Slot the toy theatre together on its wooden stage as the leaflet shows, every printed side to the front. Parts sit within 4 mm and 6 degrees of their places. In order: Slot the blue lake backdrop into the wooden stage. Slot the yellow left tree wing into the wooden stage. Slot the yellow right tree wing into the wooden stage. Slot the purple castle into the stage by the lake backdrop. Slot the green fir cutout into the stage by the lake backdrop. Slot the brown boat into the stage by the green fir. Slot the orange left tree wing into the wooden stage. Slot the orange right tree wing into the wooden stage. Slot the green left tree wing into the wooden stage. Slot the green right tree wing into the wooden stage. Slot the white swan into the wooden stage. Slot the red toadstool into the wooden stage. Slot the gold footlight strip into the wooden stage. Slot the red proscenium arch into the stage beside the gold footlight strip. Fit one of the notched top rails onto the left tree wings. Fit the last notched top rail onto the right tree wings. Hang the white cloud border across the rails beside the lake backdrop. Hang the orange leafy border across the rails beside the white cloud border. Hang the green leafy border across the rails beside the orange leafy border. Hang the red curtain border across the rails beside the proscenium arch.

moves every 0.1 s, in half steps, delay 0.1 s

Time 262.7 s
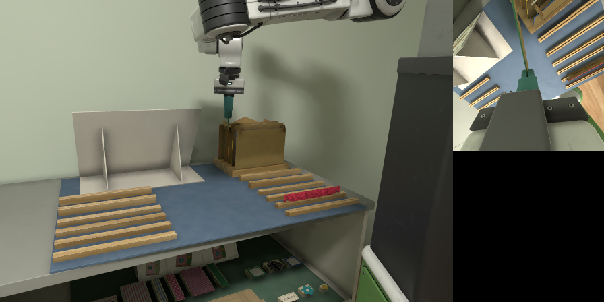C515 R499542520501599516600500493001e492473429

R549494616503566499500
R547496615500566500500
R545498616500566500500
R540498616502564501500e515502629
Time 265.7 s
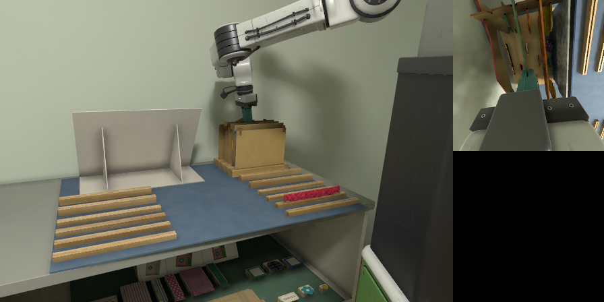C515 R519560575516599507542500409001e499485491

hold
R501500498500500500511
hold
hold
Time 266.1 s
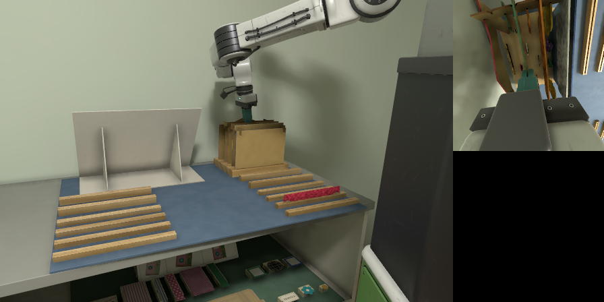C515 R519560575516598507542500409001e499485491

hold
hold
R500500500
hold
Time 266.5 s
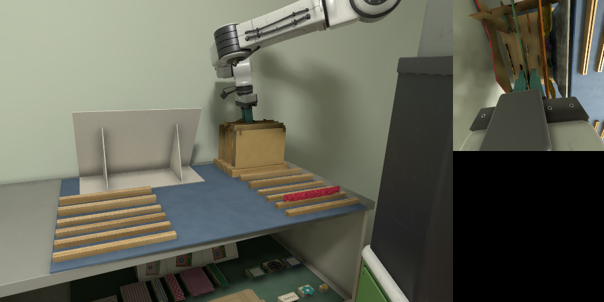C515 R519561575516598507542500409012e499485491

hold
R500478500e494482499
R500456500e490470498
R499438497e487464494
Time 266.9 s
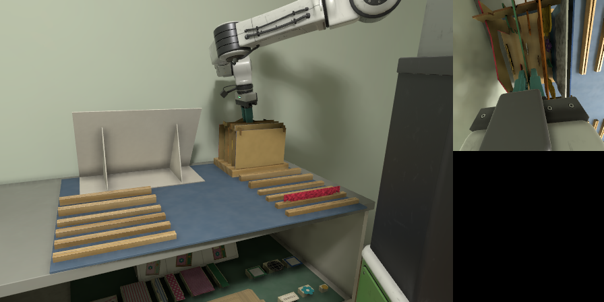C515 R519558575516598507542500409012e498484491

R504434491e486462492
R517448472499500502500e484470477
R530472448498500504500e482484461
R543500423498500504500e480498445
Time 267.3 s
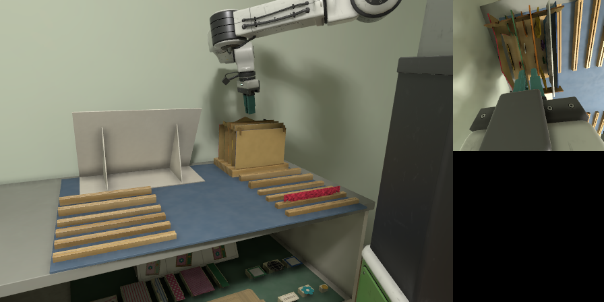C515 R521546571515599507542500409012e495476488

R553520405498500505500e481502439
R558532399496500505500e485508441
R556538398496502505500e489514445
R555544400496502505500e493518451
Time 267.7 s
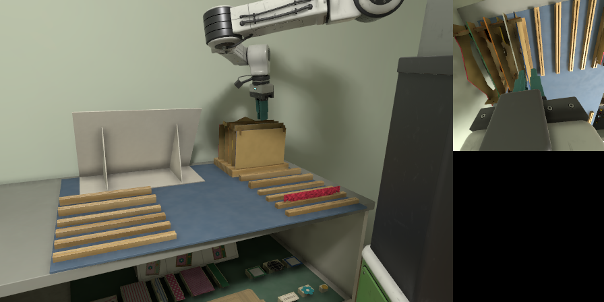C515 R532551551511599506542501409012e491477476

R555546402496500505500
R556546404496500505500
R553544405498500505500
R553546405498500505500
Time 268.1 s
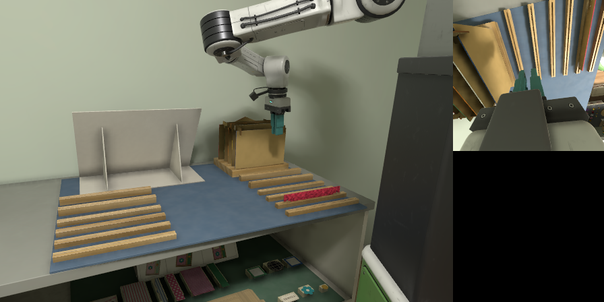C515 R544560531507600504542500409012e491481466

R554548404496500505500
R555548402496500505500
R554548404496500505500
R551544411498500505500
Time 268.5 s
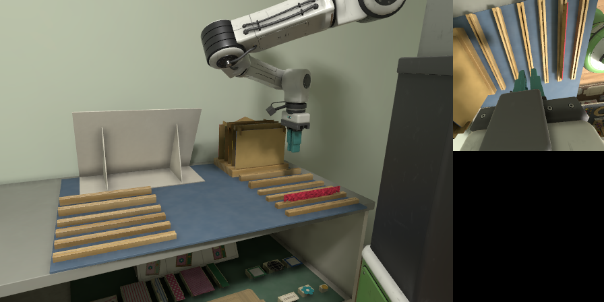C515 R555571510503600502542500409012e492488459

R543538423498500505500
R530526448
R517516471
R508510486
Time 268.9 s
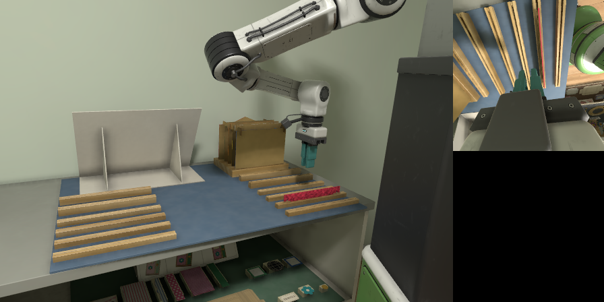C515 R563578496500600501542501409012e495495454

R502506495
hold
R500500500
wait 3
R503512493
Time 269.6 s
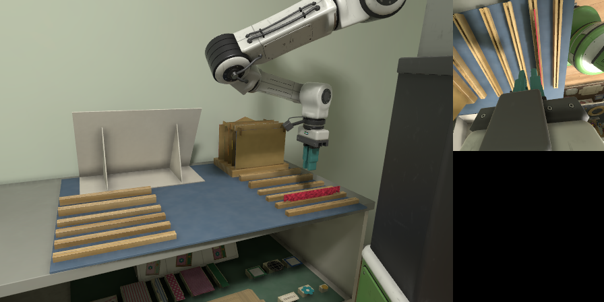C515 R564579495500600500542500409012e495497454

R506528485
R511544474500502500500
R514554469
R512556473
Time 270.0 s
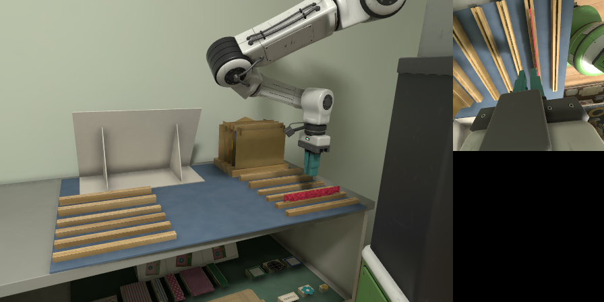C515 R565585492500600500541500409012e496499452

R508548482
R504540491
R502532496
R501518498
